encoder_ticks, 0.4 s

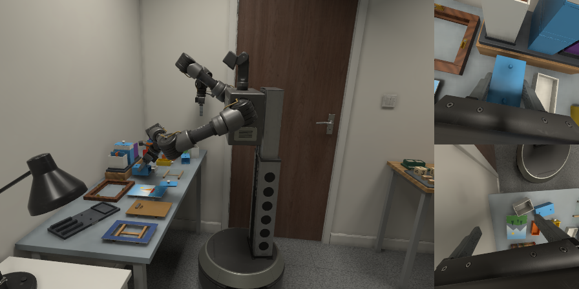R joints 125 -7 85 141 66 28 129, 280 -461 1062, 0 0 -100, 0 100 0, 110. L joints 63 6 -73 81 -72 -58 -45, 620 5 809, 57 -9 -82, -14 -99 0, 58. Torso joints 700. Base. Camera 257 1539 1397, -5 -96 -28, -100 4 3
3473,1966,3016,3652,2802,2367,3510,110,2765,2120,1220,2971,1232,1388,1537,58,700,0,0,2048

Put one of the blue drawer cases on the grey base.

3474,1963,3014,3653,2801,2370,3512,110,2918,2187,1151,3072,1138,1541,1683,53,699,0,0,2048
